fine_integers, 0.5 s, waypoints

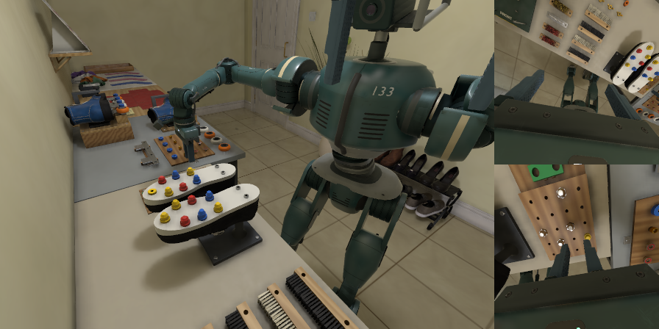R 314 -451 107, 0 1 -100, -27 -96 -1, 26. L 470 152 481, 0 0 -100, 0 -100 0, 110. Base. Camera 728 203 527, -63 -58 -52, -68 74 1
31417,-45087,10706,-31045,4192,5,2583,47017,15154,48150,31409,1,0,11000,0,0,0

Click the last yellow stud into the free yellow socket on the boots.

29017,-46943,5242,-31054,4194,23,2584,47037,15148,48140,31416,-2,5,11000,-3,-1,0
